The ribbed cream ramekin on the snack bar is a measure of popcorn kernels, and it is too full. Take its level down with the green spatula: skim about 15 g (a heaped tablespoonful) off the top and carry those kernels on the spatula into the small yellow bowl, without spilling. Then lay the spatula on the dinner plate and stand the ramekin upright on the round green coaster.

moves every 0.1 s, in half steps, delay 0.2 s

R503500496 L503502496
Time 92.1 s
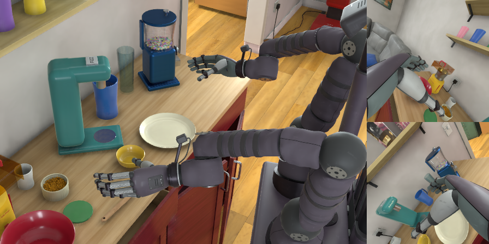C539 R514740626406523476478512597115t515476637i521609641m504609641r487610636l472611618e628677561 L460738494425537555564519574114t515524637i521391641m504391641r487390636l472389618e588679444

hold
Li501500500r500512501l500503502
Li502500500m501500500r501549491l498528508
Li502500500m502500500r502571464l501567494
Lr504558438l505575459
Li501500500r502527452l506544439
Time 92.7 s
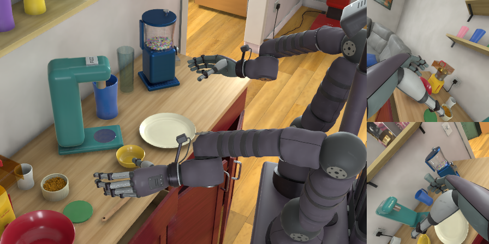C539 R514740626406523476478512597115t515476637i521609641m504609641r487610636l472611618e628677561 L460738494425537555564519574114t515524637i523391641m505391641r488426632l471409625e588679444

hold
Lr501501492l502498484
Rt500501500i500499500m500499500r500499500l500499500 Lt500499500i500501500m500501500r500499494l501499495
R501502493502498499500t500504502i500495500m500495500r500495500l500496502 L502504499497502499500t500489502i500512500m500512500l501499497
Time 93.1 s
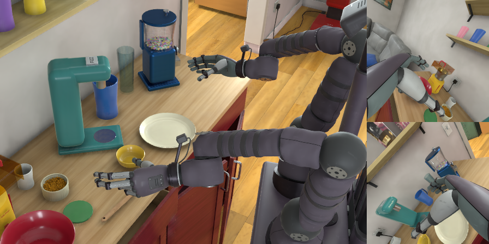C539 R514740626406523476478512597115t515476637i521609641m504609641r487610636l472611618e628677561 L460738494425537555564519574114t515525637i524391641m506391641r491469576l477469566e588679444

R497508486504492498500t500505502 L504510503493504499500t500486502
R492516475504484496500i500495500m500495500r500495500l500496502 L507516510485508496500t500485502i500511500m500512500
R488526463507476492500t500508502i500499500m500500501 L511524517477512494500i500511500m500512500
R483532453508468489500t500515504i500494501m500498500 L514530524470516490500i500512500m500512500
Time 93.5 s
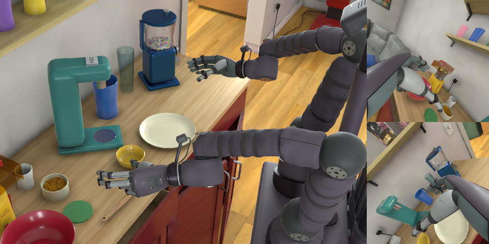C539 R514741625406524474476511597110t515480639i521605641m504605641r488605636l472607620e628677561 L461739494426538555565520573097t515514639i524402641m506402640r491468571l478468563e588679444

R479538444510464488500t500504501i500497500 L517536530465520488500i500511500m500512500
R476542438512460487500t500494499i500500499 L518540531460522487500t500496498i500512500m500512500
R475544436512458487500i500503500 L518542536460524487500t500491499i500512500m500512500
R475544436512458487500i500502500 L516542537460524487500t500489500i500512500m500512500
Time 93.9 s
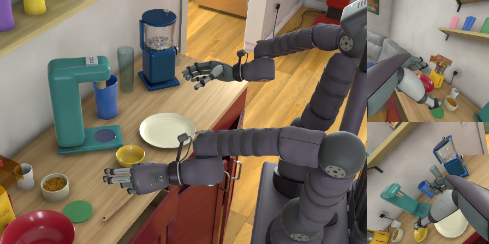C539 R511746617413530460461509592097t515489642i521600641m504603641r488603636l472605621e627676567 L463744498433551554573528563075t515507640i524416641m506417641r491468571l478468563e588679445

R474544435512458487500 L514544538460524487500t500489500i500512500m500511500
R472544436513458487500 L512544537462526486500t500490500i500506500m501505500
R472544436513458487500 L510544538461526484500t500491500i500504500m501504500
R473544433513458487500 L507544537462528483500t500492500m500502500
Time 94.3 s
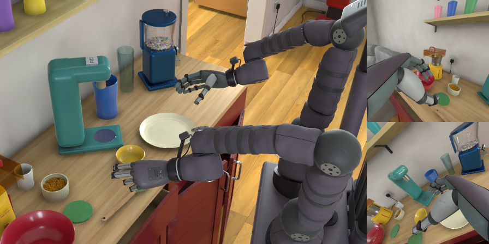C539 R507754607427539444442507581106t515482640i521602641m504603641r488603636l472605621e623676576 L466751505444568548582535546046t515493640i524432641m506432641r491468571l478468563e586679446

R473544433511458486500 L506546539462528483500t500502500i500502500
R473544433511458486500 L504546538465528484500t500493499i499506498m500505498r500500498l500500498
R471544434512458487500 L503546541465530484500t500495500i500501500m501500500r500500499l500501500
R470544432513458487500 L498546541465532484500t500488499i500504499m500504499r500500498l500500499
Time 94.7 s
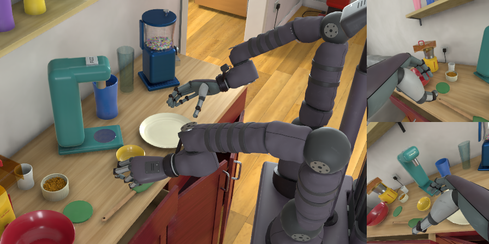C539 R503761596445548432425507566106t515482639i521602641m504603641r488603636l472605621e618676586 L467759511458581540590534526038t515487640i524435641m506435641r491468571l478468563e581678447

R470546432513458487500 L496548542468534485500t500499500i501497501m500497501r500500501l500500501
R470546432513458487500 L491548540468534485500
R470546432513460487500 L489550541470536486500m500497501
R472546431512460487500 L487548542470536486500i500499500
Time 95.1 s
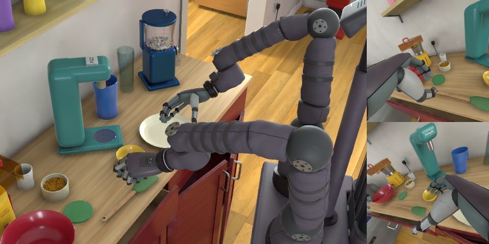C539 R500769585466556425412510547106t515482639i521602641m504603641r488603636l472605621e610678597 L468767517471591529596529504028t515479639i524437640m507436640r491468569l478468562e572679449

R472546431512462487500 L488550544472538485500
R474550435510464488500 L486550543473538487500
R476556438511470490500 L483550542473540487500
R479564445508478494500 L479550544474540488500
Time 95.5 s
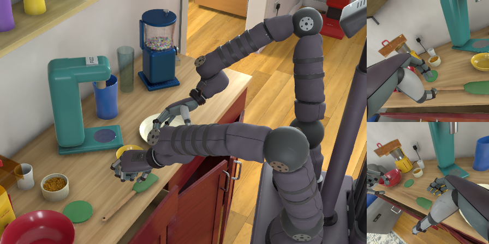C539 R496777575488563423405514527106t515482639i521602641m504603641r488603636l472605621e600682606 L466775524484597518596519481032t515481639i524435641m507434641r491468570l478468562e560682451

R484570450 L479550544474540488500
R487574457504494498500 L481554543478538491500
R492572462 L483558542480534492500
R493564468 L487564538486526494500
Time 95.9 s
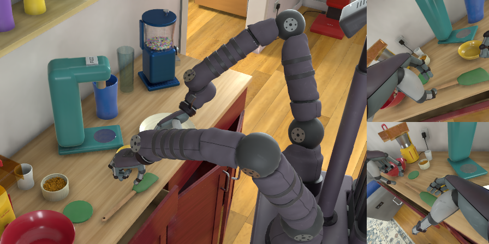C539 R492787566499566425403517516106t515482639i521602641m504603641r488603636l472605621e589687612 L463783531494600506591508458032t515481639i524435641m507434641r491468570l478468562e546687452

R496550475 L492570533491518496500
R498534483 L497574530495510498500
L500572527497506499500
L502564521
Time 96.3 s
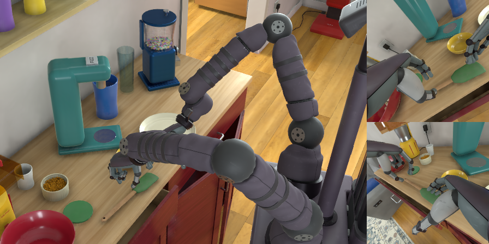C539 R491796562500566425403518515106t515482639i521602641m504603641r488603636l472605621e580693617 L461793537498600498584501445032t515481639i524435641m507434641r491468570l478468562e534695455

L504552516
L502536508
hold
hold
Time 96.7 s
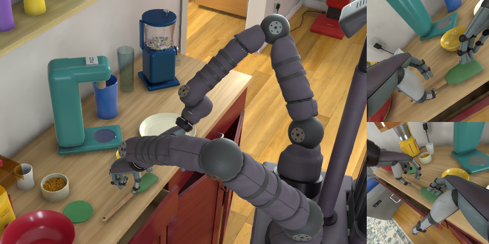C539 R491798561500566425403518516106t515482639i521602641m504603641r488603636l472605621e579695619 L461803541498600497583500444032t515481639i524435641m507434641r491468570l478468562e527699460

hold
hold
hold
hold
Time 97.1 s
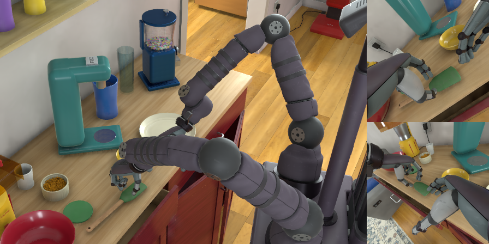C539 R491798561500566425403518516106t515482639i521602641m504603641r488603636l472605621e579695619 L461804541498600497583500444032t515481639i524435641m507434641r491468570l478468562e526699461

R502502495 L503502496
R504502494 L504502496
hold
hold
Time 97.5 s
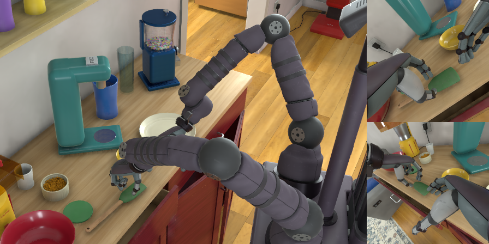C539 R491798561500566425403518516106t515482639i521602641m504603641r488603636l472605621e579695619 L461805541498600497583500444032t515481639i524435641m507434641r491468570l478468562e526699461

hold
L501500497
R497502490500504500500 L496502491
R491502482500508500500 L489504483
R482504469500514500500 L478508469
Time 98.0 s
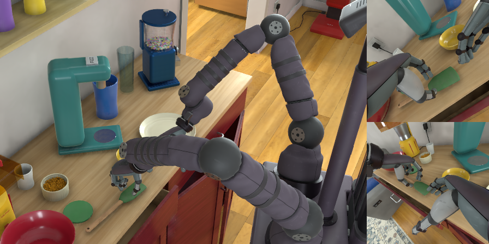C539 R491798561500566425403518516106t515482639i521602641m504603641r488603636l472605621e579695619 L461804541498600497583500444032t515481639i524435641m507434641r491468570l478468562e527699461

R475504459500522500500 L469510460500502500500
R467504447500528500500 L462514452
R463506440500532500500 L460518451e475534477
R465510439501530502500 L467522456500502500500e474532484
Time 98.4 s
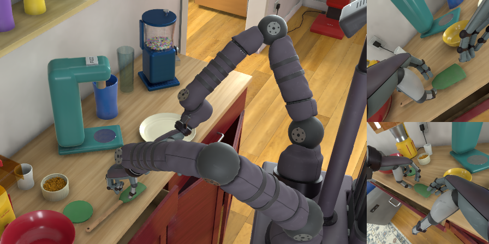C539 R487798556494566425404518524106t515482639i521602641m504603641r488603636l472605621e577695618 L457805537498600497583500444032t515481639i524435641m507434641r491468570l478468562e526701459

R468514445501528502500e448526495 L474526466e476530492
R476518456501522502500e451530500 L485528479501502502500e475528499
R483524466500518500500e456532502 L493530486e477524507
R491526478 L498526492e479520513
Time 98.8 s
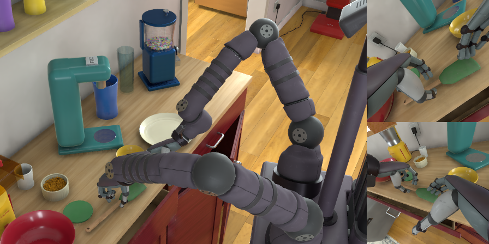C539 R481800548481566427410517539106t515482639i521602641m504603641r488603636l472605621e570698617 L452809530498600497582500443032t515481639i524435641m507434641r491468570l478468562e523705454

R496526488 L500524496e480518514
R499524494 L502516499e483516515
R501522497 L503516496e485514514
R503522496 L503516496e485514514
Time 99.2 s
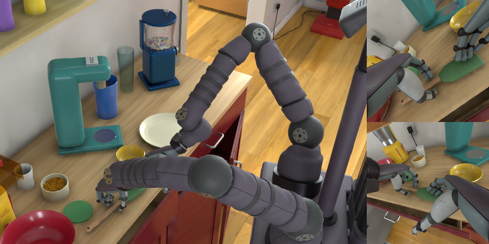C539 R478803545477566428412517544106t515482639i521602641m504603641r488603636l472605621e564702617 L451812529497600497582501442032t515482639i524435640m507434641r491468570l478468562e522706454

R503520496 Le486514512
Li500499501
Rr496504501 Li500498501
Lt501499501
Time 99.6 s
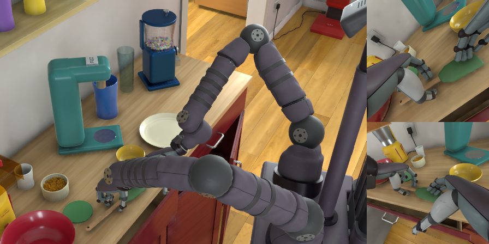C539 R478804545475567429412515545106t515482639i521602641m504603641r491600635l472605621e563704619 L451812530497600497582500442032t515482639i524436640m507434641r491468570l478468562e521707454

Rr495505502
Rr495506502 Li500497501
Rr494506502 Lt501498501
Rr494507501 L503514496t501495500i500504500m500505499
Rr493507501 L502512495500500500500m500505500
Rr492508501 L502510495i500505500m500505500
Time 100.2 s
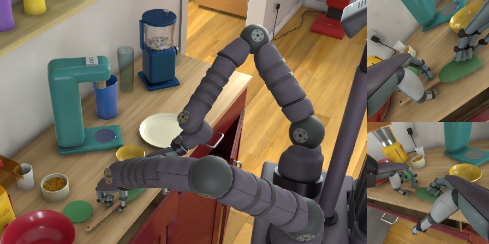C539 R478805545475567430412514545106t515482640i521602641m504603641r492600636l472605621e563705619 L451812530498600497582500442032t514482640i523435640m507434641r491468570l478468562e521707454

Lt501495500i500505500m500505500
Rr491509501 Lt501495500i500505500m500505500
Rr491509501 Lt501494500i500505500m500505500
Rr490510500 Li500505500m500505500
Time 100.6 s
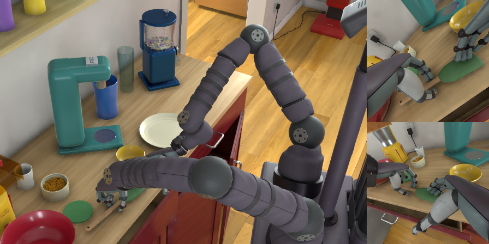C539 R478804545475567430412514545106t515482640i521602641m504603641r491600636l472605621e563705619 L451812530498600497582500442026t514481640i523440641m506441641r491468570l478468562e521707454

Rr489510500 Lt500494500i500505500m500505500
Rr489510500 Lt500493500i500505500m500505500
R503518496r489510500 Li500505500m500499500
Rr489510500 Lt500492500i500499500
